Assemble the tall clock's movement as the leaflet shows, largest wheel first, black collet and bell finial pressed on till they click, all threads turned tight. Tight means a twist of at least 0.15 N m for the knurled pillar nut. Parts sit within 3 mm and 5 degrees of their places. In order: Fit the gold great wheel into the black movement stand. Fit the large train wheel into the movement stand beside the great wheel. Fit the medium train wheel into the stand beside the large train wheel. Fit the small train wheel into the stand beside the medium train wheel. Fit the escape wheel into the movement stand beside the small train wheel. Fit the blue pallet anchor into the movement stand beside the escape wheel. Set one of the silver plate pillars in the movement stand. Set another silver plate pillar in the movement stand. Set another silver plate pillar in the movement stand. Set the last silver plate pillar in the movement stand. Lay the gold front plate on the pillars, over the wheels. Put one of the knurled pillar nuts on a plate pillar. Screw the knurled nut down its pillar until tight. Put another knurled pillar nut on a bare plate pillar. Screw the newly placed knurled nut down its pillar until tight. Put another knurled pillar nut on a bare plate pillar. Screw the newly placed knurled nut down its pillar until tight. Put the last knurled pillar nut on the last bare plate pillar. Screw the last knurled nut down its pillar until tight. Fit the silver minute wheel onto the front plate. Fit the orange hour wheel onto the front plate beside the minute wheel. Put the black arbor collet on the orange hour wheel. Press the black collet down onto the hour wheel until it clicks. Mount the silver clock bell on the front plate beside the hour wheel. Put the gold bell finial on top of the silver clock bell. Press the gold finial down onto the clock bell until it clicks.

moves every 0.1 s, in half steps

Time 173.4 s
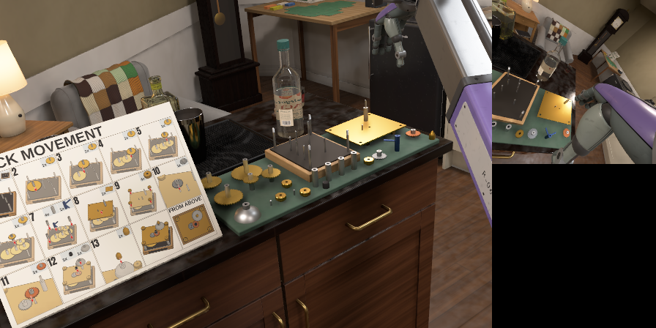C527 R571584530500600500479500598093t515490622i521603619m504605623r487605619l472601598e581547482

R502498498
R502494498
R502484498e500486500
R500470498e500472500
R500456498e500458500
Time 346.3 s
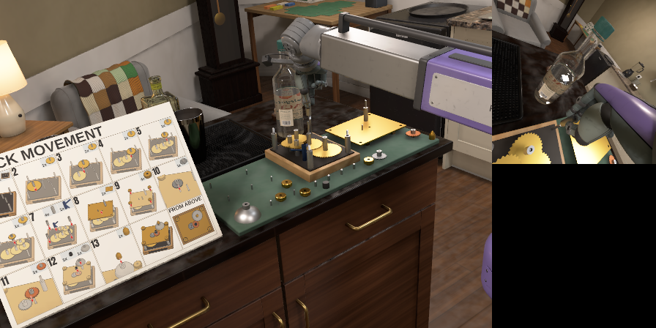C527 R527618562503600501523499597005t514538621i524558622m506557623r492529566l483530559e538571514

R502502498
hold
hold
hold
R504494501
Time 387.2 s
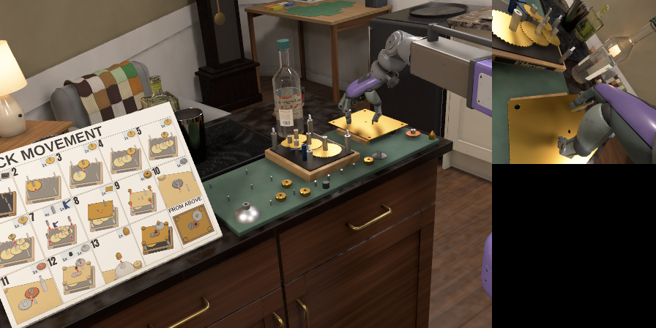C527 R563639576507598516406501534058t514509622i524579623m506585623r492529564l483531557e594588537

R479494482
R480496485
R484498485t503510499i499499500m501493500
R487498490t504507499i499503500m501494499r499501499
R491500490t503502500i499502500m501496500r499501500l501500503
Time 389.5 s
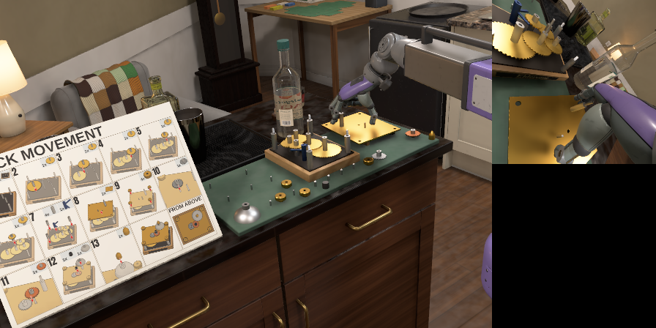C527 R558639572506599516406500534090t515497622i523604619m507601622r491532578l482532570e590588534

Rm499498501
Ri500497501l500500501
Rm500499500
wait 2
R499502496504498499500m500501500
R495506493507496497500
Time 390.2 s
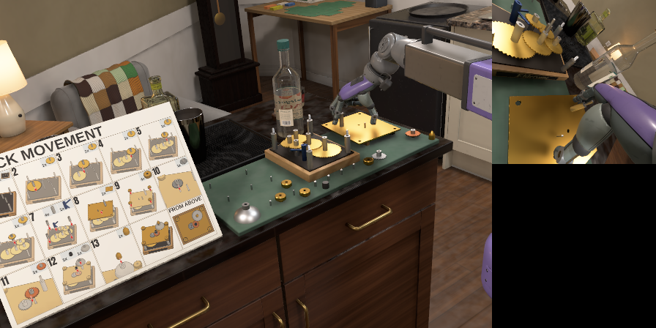C527 R558639572506598517406500534088t515496622i523599621m506599623r491532578l482532570e590588534

R495506491507496497500
R499502494504498499500
R501500496504498501500
hold
hold
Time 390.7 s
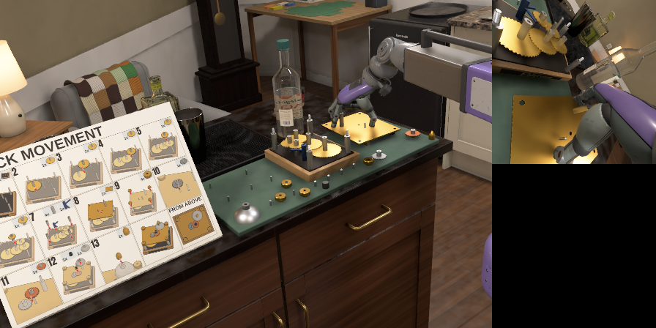C527 R557640571507598521405500532087t515497622i523598621m506599623r491532578l482532570e589590531

hold
Rt500502500i500498501m500498500
Rt500504500i500499500m500499500l501500500
Rt500509501i500497501m500496500r500499496l501500498
Rt501500500i500499500m500498500r500499500l500501500
Rt500498500
Rt500496500r500500501
Rt500498500l501500501
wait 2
Rt500502500i500497501m500498500
Rt500506500i500493502m500494500
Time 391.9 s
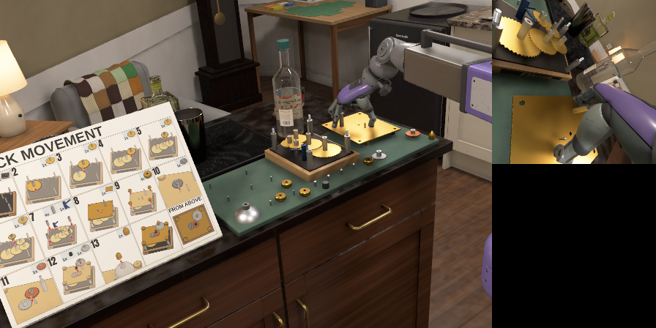C527 R557640571507598521405500532083t515498622i523596621m506596623r491531578l482532570e589590531

Rt500509500i500491502m500491500
Rt500511500i500490501m500489500
Rt500510500i500490500m500498500
Rt500501500i500490500m500502500
Rt500496500i500490500
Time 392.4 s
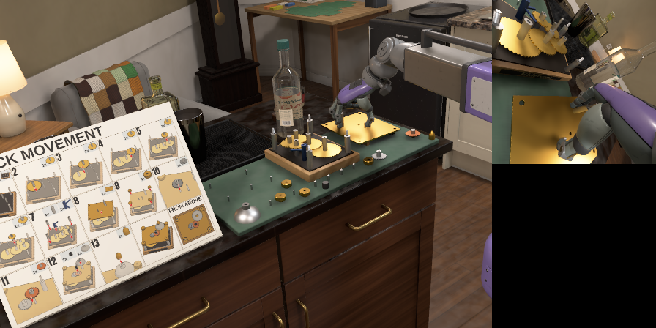C527 R557640571507598521405500532065t515506622i523581623m506591623r491531578l482532570e589590531

Ri500489500
Rt500504500i500501500m500498500r500500499
R502500498t501512499i500500499m500494499r500499496l501499497
Rt501513499i500499499m500493499l501499496
Rm500493499r500499496l502499496
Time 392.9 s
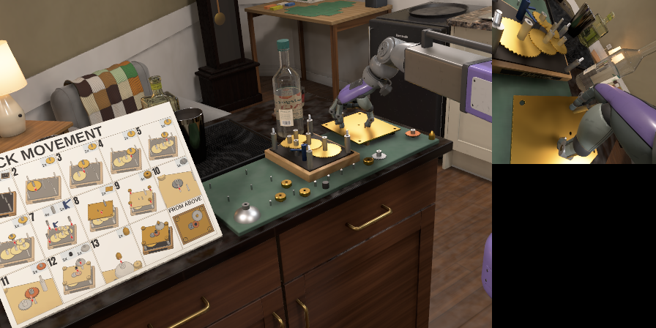C527 R557640571507598521405500532061t515507622i523576623m506591623r492530576l482531568e589590531

Ri500496500r500499496l502500496
Ri500497500m500492500r500499496l502500496
Ri500498500r500499496l501499496
Ri500499500r500499496l500499496
Rr500499496l500499497
Rr500499496l500500497
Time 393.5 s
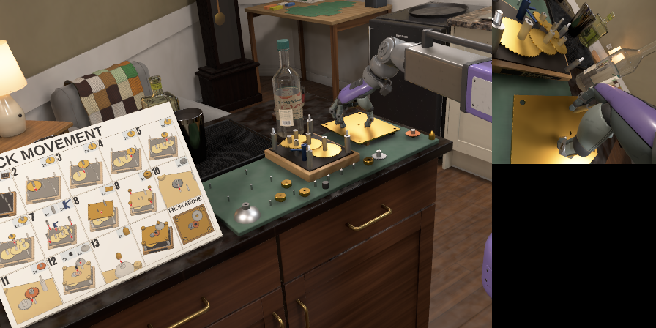C527 R558640571507598521405500531060t515508623i523574623m506591623r492528569l483530559e589590531

Rr500499496
Rt500511499i500498500m500491500r500500496l500501499
Rt501515498i500496500m500489499l500501499
Rt501516498
Rm500488499r500501497
Ri500499500
hold
R500498498
R500496498
R500494498
R498492498
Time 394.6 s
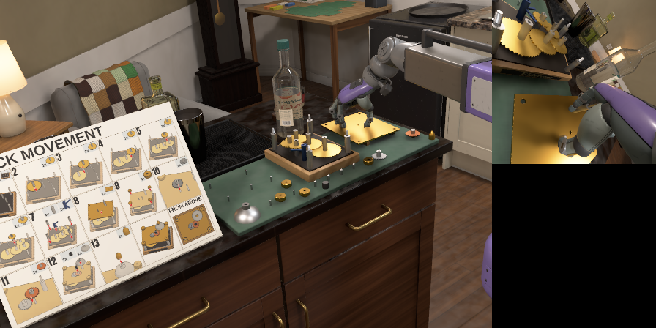C527 R557640571507598521405500531057t514510622i523571623m507592623r492529564l483531556e589589531

R500488498
R500486498
R503488496t503515498i500496500m499487499
R505490497i500494499m499490499
Rt501505499m500491499
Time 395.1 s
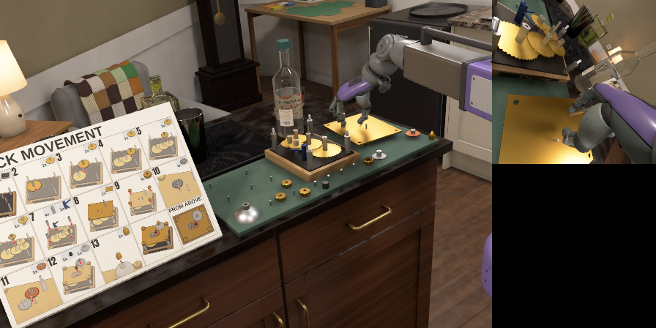C527 R557638571507598521405500531034t516527620i523568623m506583623r492529564l483531556e588588531

R504494499t500504499i500495499m500491499
Rt500506499i500494500m500490499
Rt500506499i500495500m500490499
Rt500506499i499495499m500490498
Rt500505499i499495499m500490498
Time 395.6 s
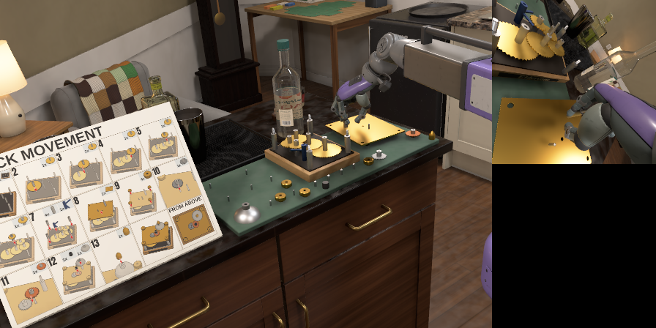C527 R557638571507598521405500532018t516534619i523559621m506575623r492529564l483531556e589587531

Rt499491503i501512501m501494500r499502514l499501514
Ri501516502
Ri501518502m501495500
Rt500496501i501514501m500493499
Rt500496500m500496499
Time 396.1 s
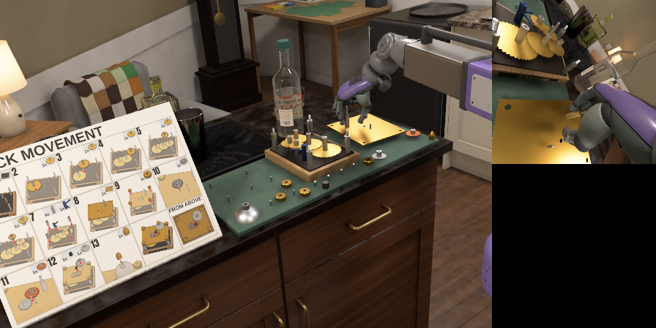C527 R557638571507598521405500532033t515526622i524575623m507572624r491531578l482532570e589587531

Rt500493500i500502500m500501499
Rm500502499
Ri500499500m500502499
Ri500499500
Rm500501500
R500494498m500501500
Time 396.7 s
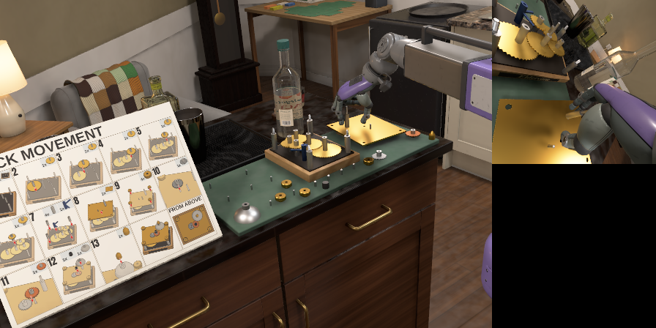C527 R557638571507598521405500532042t515519622i524576623m507575623r491531578l482532570e589587531

R498482500
R498466500
R498448500
R500438500
R502438498
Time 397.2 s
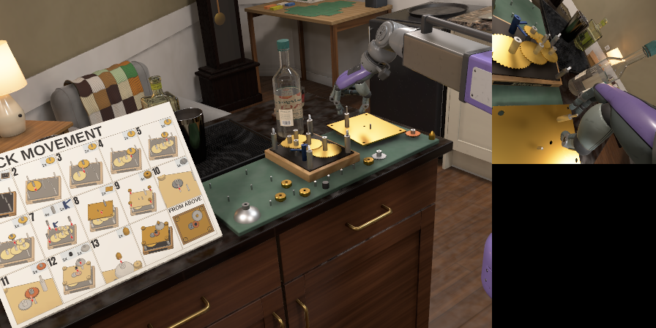C527 R556629571507598521405500532042t515519622i524576623m507576623r491531578l482532570e588580532

R502446498
R502462498
R502474498
R502486498
R502492498
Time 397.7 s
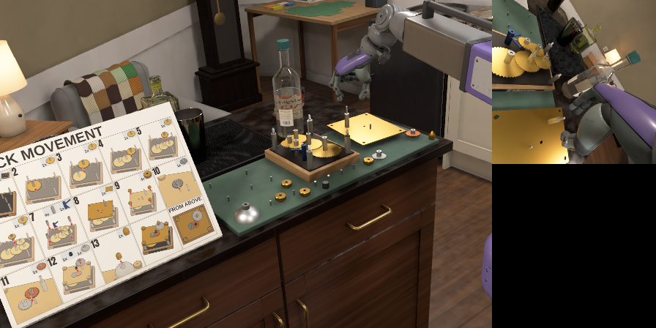C527 R557620571507598521405500532042t515519622i524576623m507576623r491531578l482532570e588573532

R502494498
hold
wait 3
Ri500501500
Rt500491502i500512499m500506500r500501502
Rt500471501i499532492m499523498r498513520l500502509
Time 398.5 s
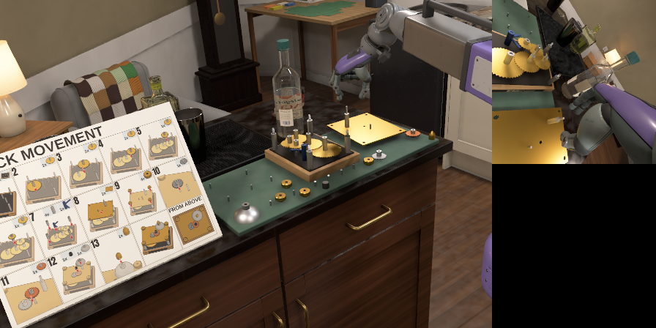C527 R557620571507598521405500532047t515517622i524580623m507577623r491531579l482532570e588572532

Rt500456493i498541485m499539491r494549536l493527529
Rt499459485i497538479m498542484r492582525l488566526
Rt498473484m498533483r497579502l487582499
Rt499487488i499511490r503548489l493563478
Rt501495493r504518491l499526481
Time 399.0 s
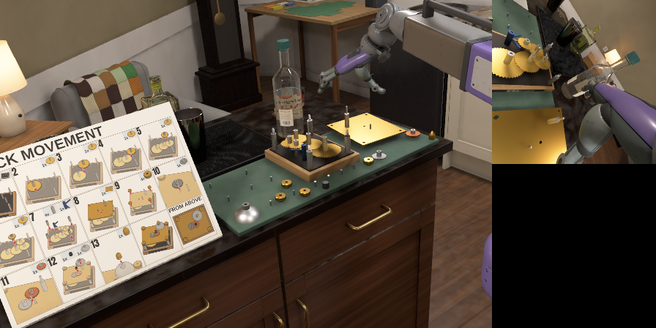C527 R557620571507598521405500532093t513465608i521629601m504630605r485622607l468615588e588572532

Rt502498497m500502498r502511493l501508491
Rt501499499l500504495
Rr500505496
hold
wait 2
Rt500502501i500498502m500498502r500497502l501498503
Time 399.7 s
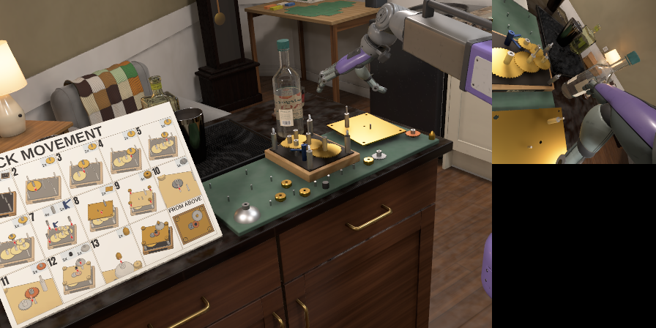C527 R557620571507598521405500532093t515463605i521630599m504632603r487633599l468624577e588572532

Rt500504503i500495505m500495505r500495505l502496505
Rt500505503l502496505
Rt500505503i500496504m500495504r500496504l501497504
Rt500504503i500499501m500498501r500497503
Rt500514508i500493504m500495502
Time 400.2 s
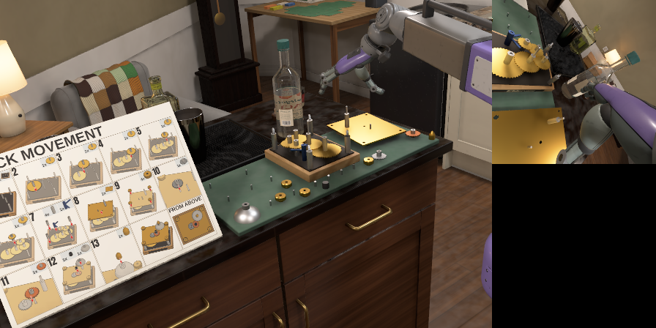C527 R557620571507598521405500532093t515470610i521624604m504625608r487626606l470619583e588572532

Rt500502502i500499501m500499501
Rt500510506i500494504m500496503
Rt500494496i500502499m500501500
hold
hold
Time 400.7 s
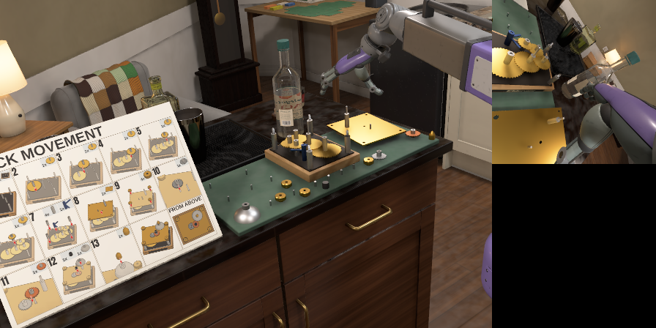C527 R557620571507598521405500532093t515471611i521622606m504624610r487626606l470619584e588572532

hold
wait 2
Rt500502503i499497503m500493504r500497501
Rt501507508i497491508m499464508r499479508l500494506
Rt501514511i496485511m500434497r500438505l503462520
Rt501516508i496484509m502428477r503419482l507431510
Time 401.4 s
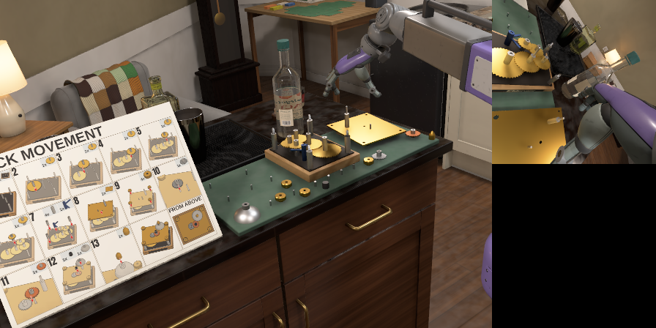C527 R557620571507598521405500532093t516480619i517612615m503572614r487581616l471595600e588572532

Rr504436469l510427483
Rt501505502m502481483r504468468l509454472
Rt501502500m501494492l505483480
Rt499501499m500496494
R500496500498500498500t498503500i500498501r500499496l502498493
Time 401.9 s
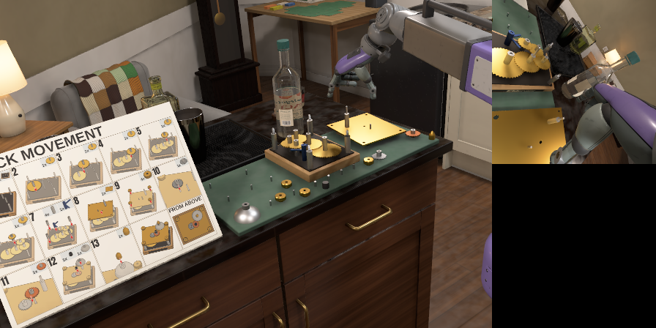C527 R557620571507598521405500532066t516490622i516604618m506538589r491532580l480534576e588572532

R498494502493502493500t498506500i499495502
R495492505486506486500t499509500i499492503
R493492507479508478500t500510500i500491503
R492494509476508474500t500511500i500491502
R492498509474508471500t500511500i500491502
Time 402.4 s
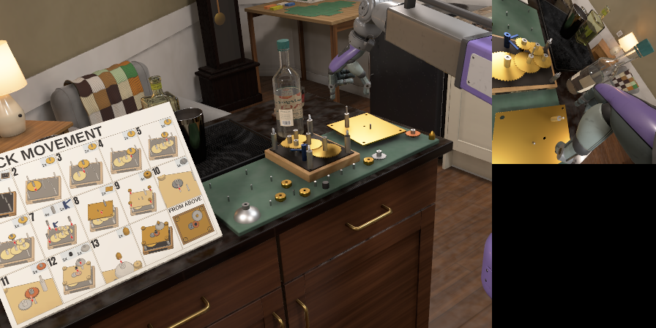C527 R555619573524597505409521535045t515504622i515592622m506537587r491532578l481532571e580567539

R492502509474508473500t500510500i500490502
R492506509474508475500t500508500i500490501
R495508507477508478500t500506500i500490501
R495506505483506483500t500505500i500490500
R498502502488502488500t500505500i500490500
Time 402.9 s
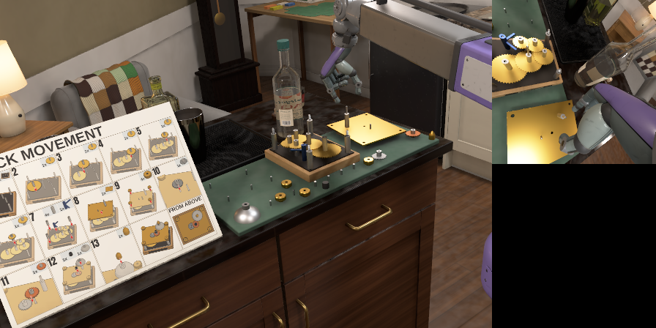C527 R554621574541590485417544534026t515515622i516576623m506537587r491532578l481532571e568566552

R500500500493502493500t500506500
Rt500507500i500495500
Rt500507500i499497500
R502498498500500500500t500496500i500497500
Rt500507497i501489498m501499497r500499498l501500498
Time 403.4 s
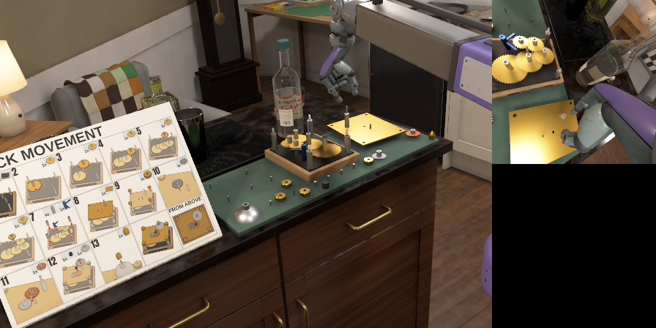C527 R554621574543588482418547534017t515521622i515568623m506537587r491532578l481532571e566566554

Rt500504500i500501500m501500500r500499500l501500500
Ri499503500
Rm500500501r500500501
Ri500502500
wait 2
R502510498498500500500
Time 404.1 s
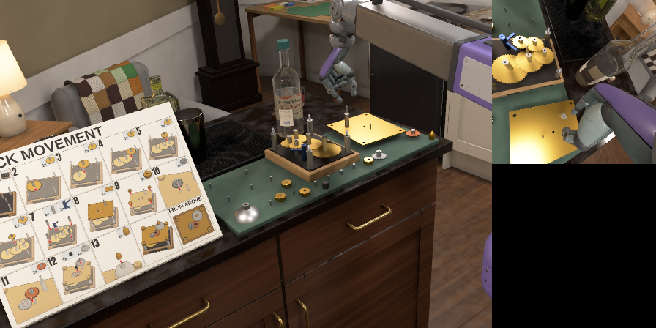C527 R554621574543589482418547534012t515526622i515569623m507536587r491531578l481532571e566566554

R504528499
R504546499
R504554499
R503552496500498500500
R502538498
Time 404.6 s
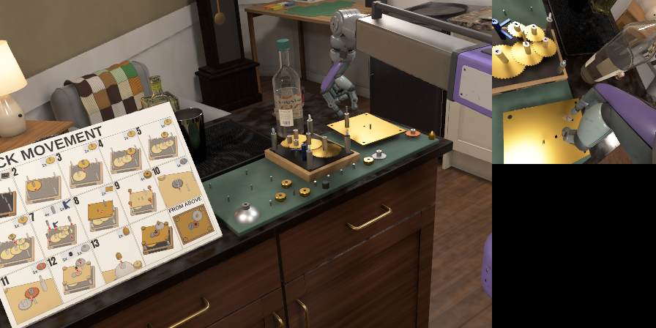C527 R554632574544588481418547533012t515526622i515569623m507536587r491531578l482532571e566576554

R502524498
R502512498
R502504498
R502502498
R502500498
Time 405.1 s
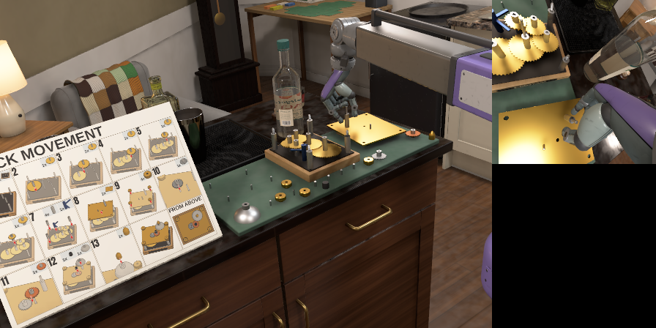C527 R554636574544588482418547532012t515526622i515569623m507536587r491531578l482532571e566579554

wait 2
Rt500504499i500501500
Rt500506499i500498500
Rt500506500
hold
Rt500504500i500498500
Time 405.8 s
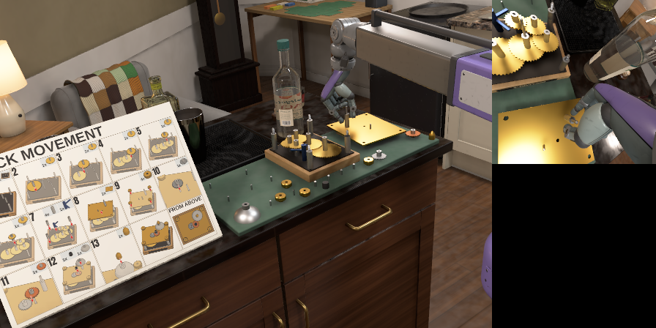C527 R554636574544588482418547532005t515532622i515567623m507536587r491531578l482532571e566580554

Rt500504500i500498500
Rt500504500i500497500
Rt500504500i501496500
Rt500499500i501495500
Ri501495499
Rt500504498i500497499r500500499
